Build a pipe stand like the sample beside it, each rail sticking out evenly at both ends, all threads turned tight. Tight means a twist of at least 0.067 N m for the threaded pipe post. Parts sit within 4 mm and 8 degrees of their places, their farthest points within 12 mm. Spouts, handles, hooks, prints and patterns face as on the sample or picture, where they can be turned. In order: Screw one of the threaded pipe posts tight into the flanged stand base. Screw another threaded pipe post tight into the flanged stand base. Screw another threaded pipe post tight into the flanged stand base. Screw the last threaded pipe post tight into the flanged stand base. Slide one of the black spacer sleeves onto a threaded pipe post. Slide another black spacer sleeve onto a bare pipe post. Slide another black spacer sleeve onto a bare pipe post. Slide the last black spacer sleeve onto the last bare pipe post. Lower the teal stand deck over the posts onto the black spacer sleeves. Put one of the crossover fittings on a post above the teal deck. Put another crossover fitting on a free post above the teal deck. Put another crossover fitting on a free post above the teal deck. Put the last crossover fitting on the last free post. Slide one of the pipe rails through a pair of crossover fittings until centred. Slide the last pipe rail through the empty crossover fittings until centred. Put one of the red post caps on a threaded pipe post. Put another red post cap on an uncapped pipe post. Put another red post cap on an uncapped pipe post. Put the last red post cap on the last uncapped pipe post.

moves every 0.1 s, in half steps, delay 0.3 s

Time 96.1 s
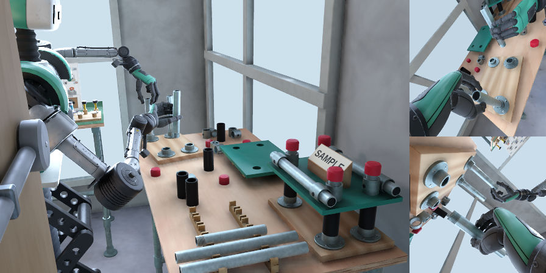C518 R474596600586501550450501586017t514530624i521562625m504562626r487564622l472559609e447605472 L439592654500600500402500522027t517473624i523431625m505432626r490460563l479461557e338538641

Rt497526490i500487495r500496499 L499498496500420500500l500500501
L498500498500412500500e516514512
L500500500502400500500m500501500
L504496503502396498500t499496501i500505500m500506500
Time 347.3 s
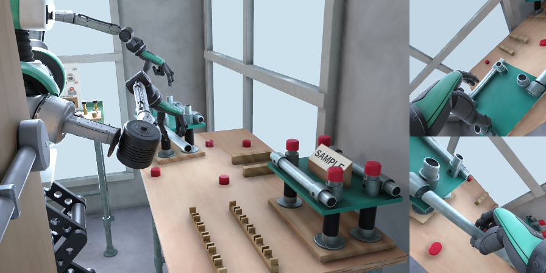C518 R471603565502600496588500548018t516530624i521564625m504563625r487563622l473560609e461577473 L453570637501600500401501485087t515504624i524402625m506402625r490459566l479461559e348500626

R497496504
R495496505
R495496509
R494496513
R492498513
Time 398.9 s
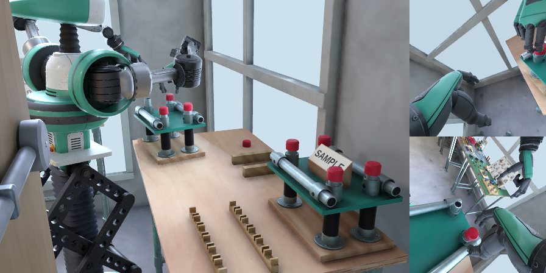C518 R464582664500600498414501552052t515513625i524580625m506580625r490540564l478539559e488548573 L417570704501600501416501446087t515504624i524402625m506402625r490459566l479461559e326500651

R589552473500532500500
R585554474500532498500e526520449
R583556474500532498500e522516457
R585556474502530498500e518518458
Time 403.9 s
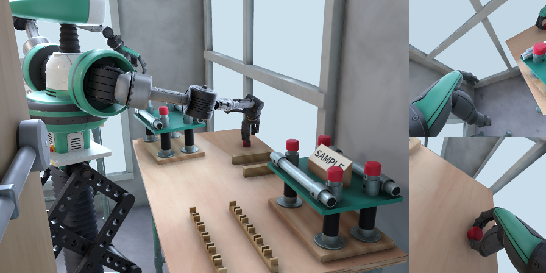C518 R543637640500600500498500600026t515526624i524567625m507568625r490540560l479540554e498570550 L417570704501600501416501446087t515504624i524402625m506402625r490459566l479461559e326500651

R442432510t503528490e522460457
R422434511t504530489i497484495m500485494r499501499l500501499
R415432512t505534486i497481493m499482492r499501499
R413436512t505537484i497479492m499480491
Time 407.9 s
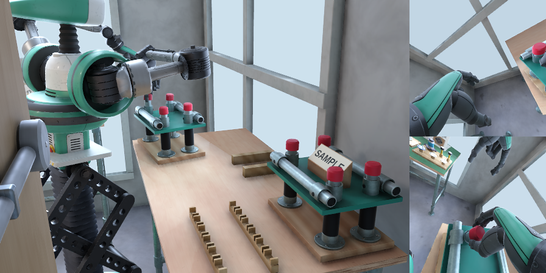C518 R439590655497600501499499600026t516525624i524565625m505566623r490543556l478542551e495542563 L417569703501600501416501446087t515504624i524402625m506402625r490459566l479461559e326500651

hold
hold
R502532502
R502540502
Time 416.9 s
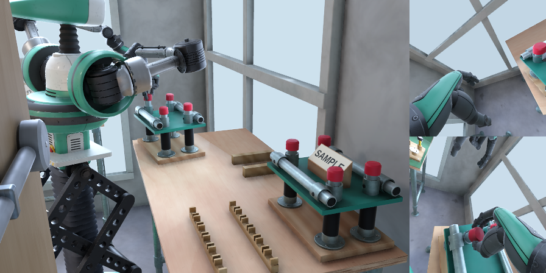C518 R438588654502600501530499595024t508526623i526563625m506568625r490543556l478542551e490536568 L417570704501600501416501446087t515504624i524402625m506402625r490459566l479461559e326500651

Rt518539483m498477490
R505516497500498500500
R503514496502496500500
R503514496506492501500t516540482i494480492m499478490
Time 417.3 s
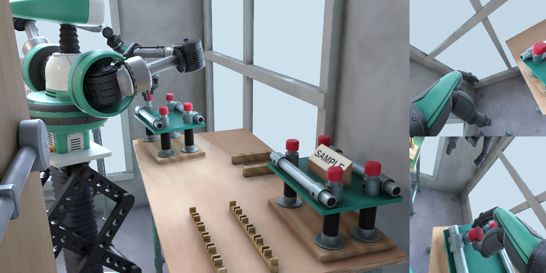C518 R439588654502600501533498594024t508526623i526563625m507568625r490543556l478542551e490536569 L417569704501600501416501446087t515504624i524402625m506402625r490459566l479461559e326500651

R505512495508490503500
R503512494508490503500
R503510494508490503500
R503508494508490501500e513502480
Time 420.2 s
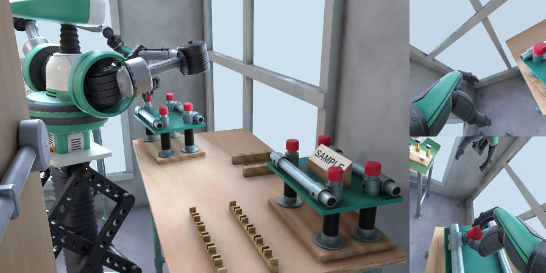C518 R439588654500600505520495598026t519524624i525566626m506566624r490543556l478542551e493537564 L417570704500600501416501446087t515504624i524402625m506402625r490459566l479461559e326501651

R500486498496500499500t500498499i500502499m500502499
R500472500494500499500t499495500i500506500m500506500r500499501l500499501
R498464500492500499500t498492500i499511500m500512501r500499502l500500503
R498466500494500499500t498494501i499508500m500509501r500499505l500499503
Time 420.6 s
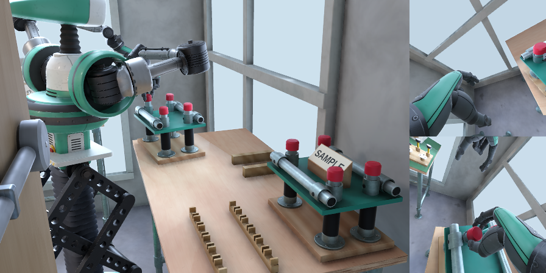C518 R439587654500600505520496598031t518522624i525569626m506569624r490543556l478542551e493537564 L417570704501600501416501446087t515504624i524402625m506402625r490459566l479461559e326501651

R500480500496500499500t498497501i499504500m500504501r500499504l501498506
Rr500499507
Rt499501500i499499500l500500503
Rt499505500i499497500m501498500r500499505l500500503
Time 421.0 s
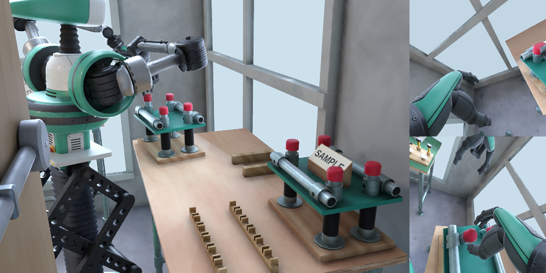C518 R439581654501600500520500598048t516515624i524578625m506579625r490541560l478540555e492534565 L417570704501600501416501446087t515504624i524402625m506402625r490459566l479461559e326500651

Rt499506500i500494500m501495500
Ri500495500
Rt500505500i500494500m500495500
Rt500505500i500494500m500495500
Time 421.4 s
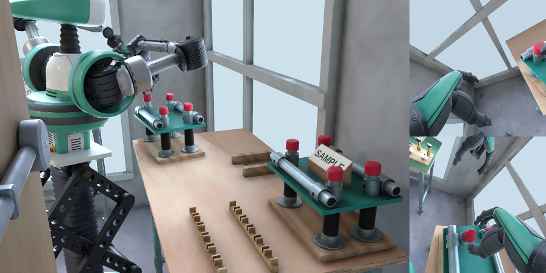C518 R439581654501600499520500598044t515517625i524576626m506577625r490540565l478540559e491534566 L417570704501600501416501446087t515504624i524402625m506402625r490459566l479461559e326500651

Ri500494500m500495500
Rt500505500i500494500m500495500
Rt500505500i500494500m500495500
Rt500505500i500494500m500495500
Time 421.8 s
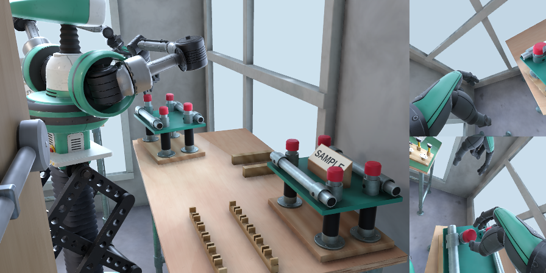C518 R439581654501600499520500598029t515524625i524568626m507570625r490540566l478539560e492534566 L417570704501600501416501446087t515504624i524402625m506402625r490459566l479461559e326500651

Rt500505500i500494500m500495500
Rt500505500i500494500m500495500
Rt500505500i500494500m500495500
Rt500506500i500494500m500495500
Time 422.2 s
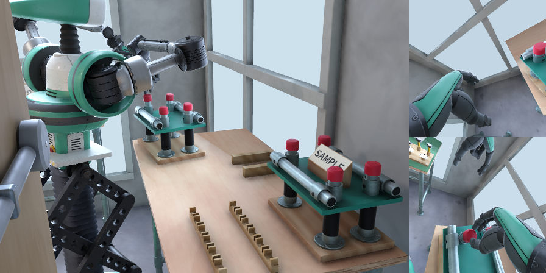C518 R439581654501600499520500598019t515529625i524562626m507565625r490540566l478539560e492534566 L417570704501600501416501446087t515504624i524402625m506402625r490459566l479461559e326500651

Rt500506500i500494500m500494500
Rt500506500i500495500m500494500
Rt500506500m500494500
Rt500503499i499497499m500499499
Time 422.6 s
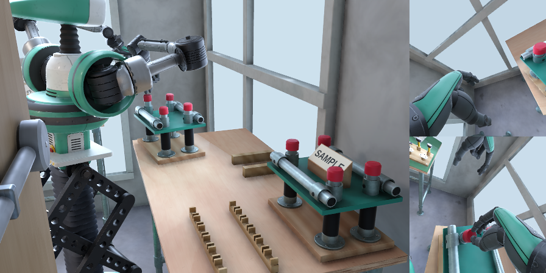C518 R439581654501600499520500598004t515536625i524554626m507558626r490540566l478539560e492534565 L417570704501600501416501446087t515504624i524402625m506402625r490459566l479461559e326500651

Rt501512496i498494497m499494497r500501499l501500499
Rt502525489i496488495m499489494r500500497l501500497
Rt503529486i496486493m499486493
Rt502519492i498490496m499492496r500500497
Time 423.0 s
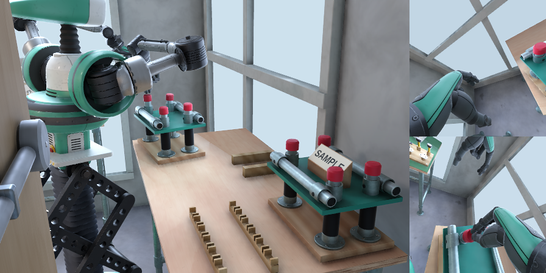C518 R439581654501600499520500598000t515541625i524551626m507553625r490540566l478539560e492534565 L417570704501600501416501446087t515504624i524402625m506402625r490459566l479461559e326500651

Rt501508497i500494498m500497499r500500497l501500497
R500504500t501499500i501499500m503503502r500500497
R500510500m501502501r500500497
R500514500t500500499l500501498e500500500
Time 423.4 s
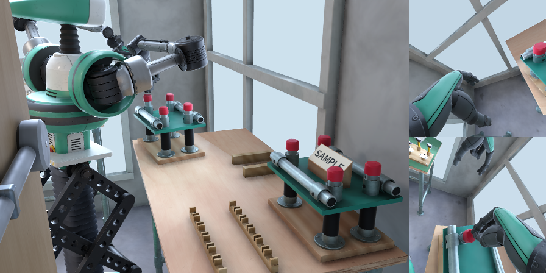C518 R439581654501600499520500598000t515546623i524550626m505549624r490540563l479539556e492534566 L417570704501600501416501446087t515504624i524402625m506402625r490459566l479461559e326500651

R498516500r499501499l499501499
R498518498r499502500
R500526498l500500501
R500530498
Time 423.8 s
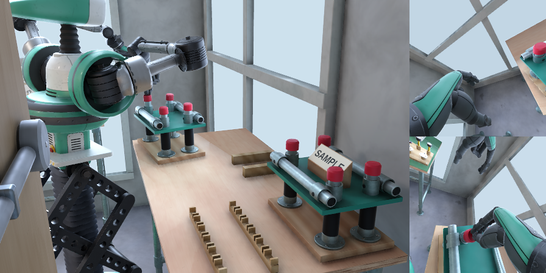C518 R439582654501600500520500598000t515543623i524550626m506551624r490540560l479540554e491534566 L417569704501600501416501446087t515504624i524402625m506402625r490459566l479461559e326500651

R501532496
R501532496
Rt502516493i498493496m500494497
Rt504530484i496485492m499487493
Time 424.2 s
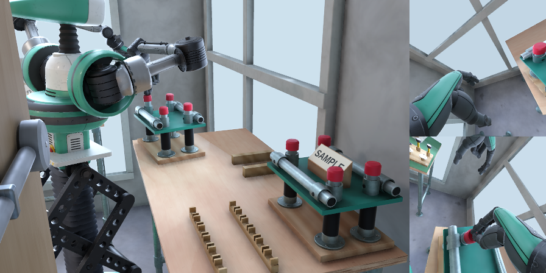C518 R439583655501600502520498598000t515542623i524550626m506551624r490541560l478540554e492535566 L417570704501600501416501446087t515504624i524402625m506402625r490459566l479461559e326500651

R503528494t506537478i495481489m499484490r500501498l500501498
Rt505534479i495481490m498485491r500501497
Rt505534480i496479490
R505530493i495480490r500501497l500501498
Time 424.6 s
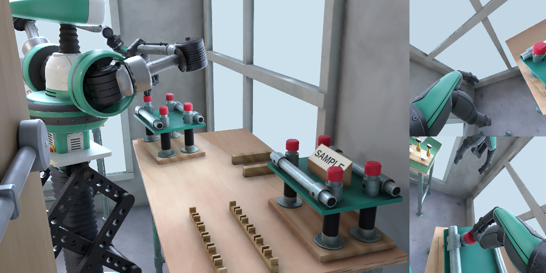C518 R438584655501600502520498598000t515546622i522551625m507549623r490542560l478541554e492535566 L417570704501600501416501446087t515504624i524402625m506402625r490459566l479461559e326500651

R503534494m498485491
R501540494
R501546496t506532479i494482491m498486492
R501546494t505526484i496487493m498490494r500501498l500501498
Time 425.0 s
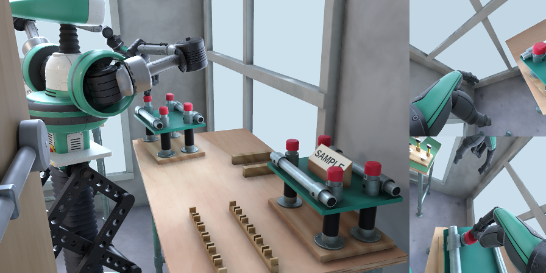C518 R439584655501600502520498598000t515547622i524549625m506549623r490543557l478542552e492535566 L417570704501600501416501446087t515504624i524402625m506402625r490459566l479461559e326500651

R501548494t505527483i496487493m498489494
Rt506533479i496481490m497487492l500500499
Rl501499501
R509544495492500501500i498479489m497487492r500500501
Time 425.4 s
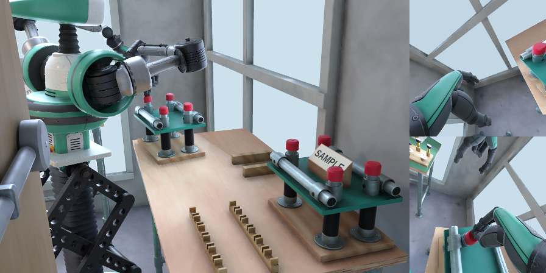C518 R438585655501600503520497598000t515545622i519551625m508548622r490544555l478543550e492536566 L417569703501600501416501446087t515504624i524402625m506402625r490459566l479461559e326500651

R505544495
Ri495481490
R501540494i494483491
R501526492
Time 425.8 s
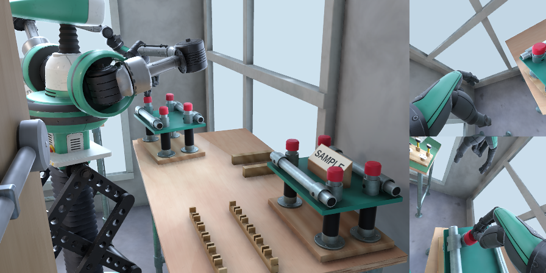C518 R439585655500600503520497598000t515546622i524548625m506548622r490544555l478542550e492536566 L417569703501600501416501446087t515504624i524402625m506402625r490459566l479461559e326500651

R501508492
R501492492e498486498
R499478492t505534479
R499476494
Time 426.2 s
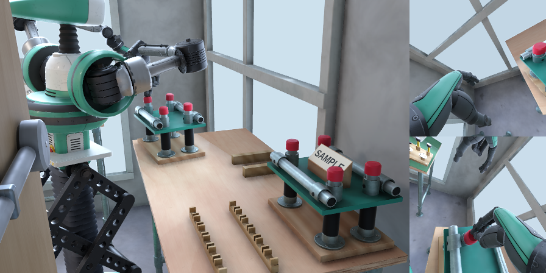C518 R439585655500600501520499598000t515546622i524548625m506548622r490544556l478542550e492536566 L417570704501600501416501446087t515504624i524402625m506402625r490459566l479461559e326500651

hold
hold
hold
hold
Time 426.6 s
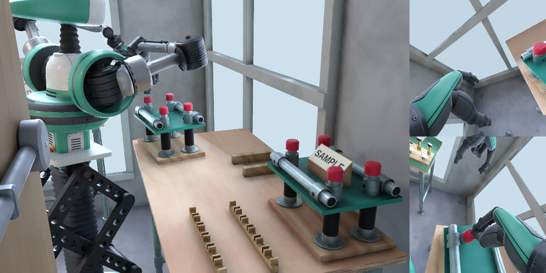C518 R439582654501600499520501598000t515547622i524548625m506548622r490544556l478542550e491533565 L417569704501600501416501446087t515504624i524402625m506402625r490459566l479461559e326500651

Rt505531482i494484492m499488493r500500499
R512498504t504523487i496489495m499492496r499501498l500501498
R532498515t503515492i498493497m499496499
R555496526t502507496i499497499m499500501r500501498
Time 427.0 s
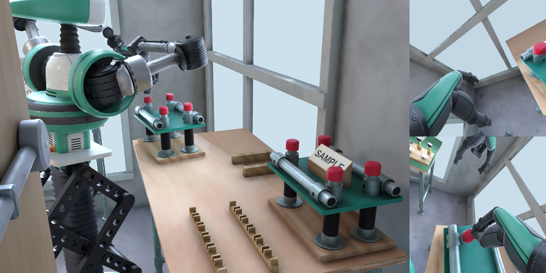C518 R439582654500600499520501598000t515547622i524548625m506548622r490544555l478542550e491533565 L417570704501600501416501446087t515504624i524402625m506402625r490459566l479461559e326500651

R574496535t500496500i499501500m500504502r500501498l499501499
R582496536t500495501m500505503r500500501l500499502
R578500536i499500500m500504502r500499504l501498504e505506495
R557510526r500498505l502498505
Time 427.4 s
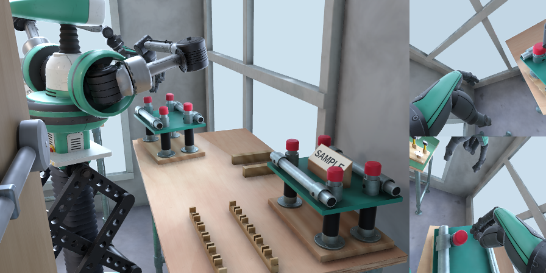C518 R447581658501600499520501598000t516548621i526550625m504548623r490544554l478543549e492535564 L417570704501600501416501446087t515504624i524402625m506402625r490459566l479461559e326500651

R528522514i500499500r500498504l501498504
R508530503m501500500r500499503l501499502
R502526502
R500524500l501500501
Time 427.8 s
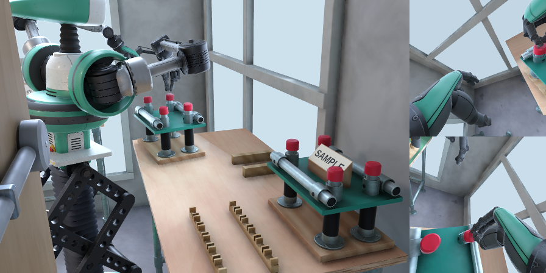C518 R461582664500600499520501598000t515544622i525551626m504552625r490542558l478541553e494537563 L417570704501600501416501446087t515504624i524402625m506402625r490459566l479461559e326500651

R500532500
R502534500
R502540498
R502540498
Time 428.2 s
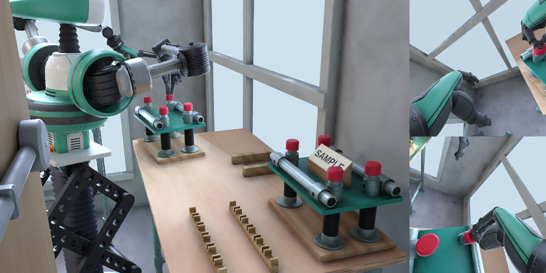C518 R461585665500600501520499598000t515543622i525549625m505552625r490542560l479540554e494539564 L417569704501600501416501446087t515504624i524402625m506402625r490459566l479461559e326500651

Rt502508498i500499500m500498499r500499501
Rt504523490i497492496m499491495
R503540496t506535480i495486492m499484490r500500499l500500499
R503540496t506535479i494485491r500501497l500501498
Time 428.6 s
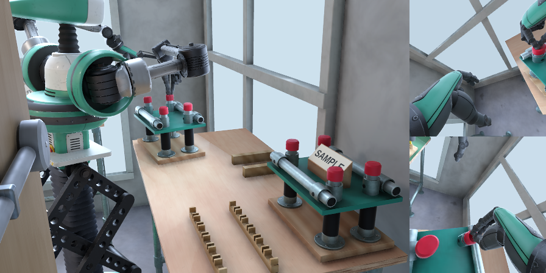C518 R461585666500600502520498598000t514542622i524547625m505550624r490542560l479540555e494539564 L417569703501600501416501446087t515504624i524402625m506402625r490459566l479461559e326500651

R503542494t506529481i495486492
R507544493i496485492m499485490r500501497l500501498
R505546493t506529482l500501498
Rr500501498
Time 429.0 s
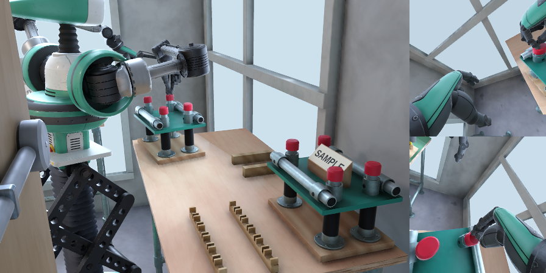C518 R461585666500600502520498598000t515550621i522546623m506549623r490542559l479541553e494540564 L417570704501600501416501446087t515504624i524402625m506402625r490459566l479461559e326500651

hold
Rt505526483i497487493m498487492r499501498l500500499
Rt503519489i498491496m499491495r499501498l500501498
R507538491t501511493i500495498m498495497r500501498
R507522491t500503497i502500501m499499500r500501498l500501498
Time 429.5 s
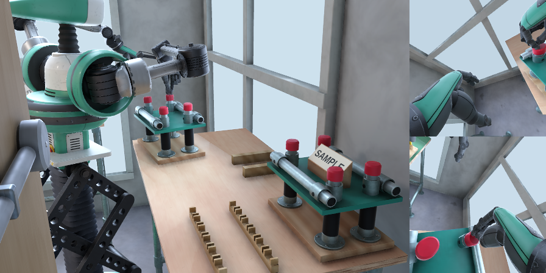C518 R461585666500600502520498598000t515550621i522546623m506549623r490543556l478542551e494540564 L417569704501600501416501446087t515504624i524402625m506402625r490459566l479461559e326500651

R502502488t499493502i501505503m501504503r500501498
R502478486t498492502i501505502r500500501l500499501
R510466473r500499503l501498503e509480477
R522468447i501502501r500498505l501498504e524478447
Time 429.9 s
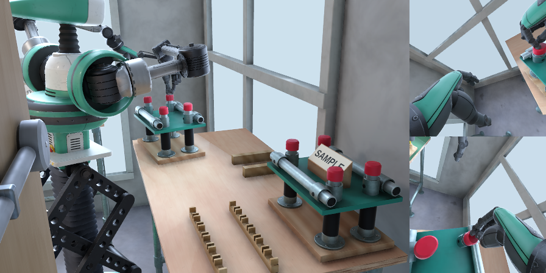C518 R461585666500600501520499598000t515551619i525546624m504549623r490544554l478543549e494539564 L417570704501600501416501446087t515504624i524402625m506402625r490459566l479461559e326500651

R534484420t497494501r500498504l501498504
R542496409i502503501m500504502r500499503l501499503
R544500405
R546502406r500500501
